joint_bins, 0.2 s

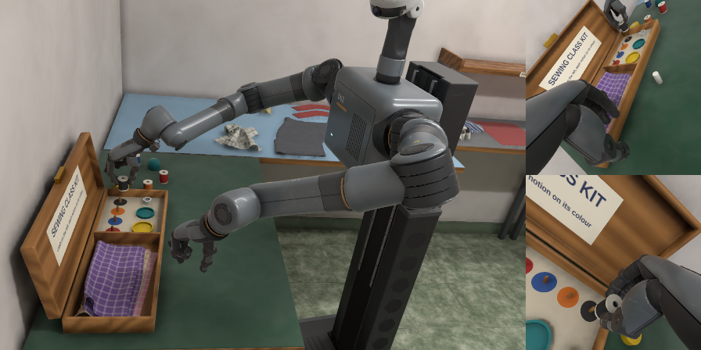R joints 42 50 -50 87 33 -62 59, 692 -258 896, 0 -1 -100, 98 -19 0, 21, tips 17 26 123, 25 64 125, 6 63 124, -14 43 57. L joints 86 80 -107 119 82 -22 9, 553 184 937, 1 1 -100, -65 76 0, 40, tips 17 -19 124, 26 -75 125, 6 -75 125, -13 -40 67. Torso joints 684. Camera 715 984 1625, -31 -82 -48, -95 29 12

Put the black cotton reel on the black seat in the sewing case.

130 126 127 125 129 129 125 17 128 128 128 128 128 128 128 128 128 128 128 128 128 128 128 128 128 128 128 106 128 128 128 128 128 128 128 128 128 128 128 128 128
